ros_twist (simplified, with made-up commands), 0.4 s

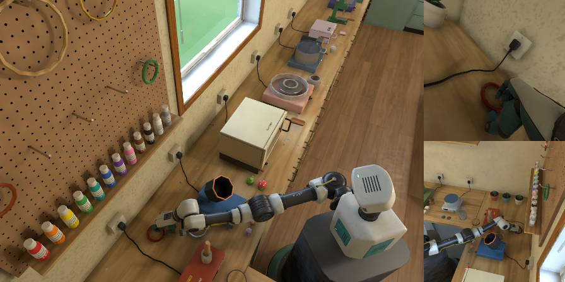R 816 -280 14, 16 4 -99, 94 -30 14, 17, tips 17 25 106, 17 70 108, 6 43 74, -10 40 66, -21 39 59. Camera 755 329 1303, -18 -64 -75, -96 27 0

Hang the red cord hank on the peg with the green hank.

twist: {linear: {x: -0.001, y: -0.001, z: -0.037}, angular: {x: 0.00, y: 0.00, z: 0.00}}
gripper: {position: 0.017}
thumb: {thumb_x: 0.000, thumb_y: 0.000, thumb_z: 0.000}
index: {index_x: 0.000, index_y: 0.000, index_z: 0.000}
middle: {middle_x: 0.000, middle_y: 0.000, middle_z: 0.000}
ring: {ring_x: 0.000, ring_y: 0.000, ring_z: 0.000}
little: {little_x: 0.000, little_y: 0.000, little_z: 0.000}
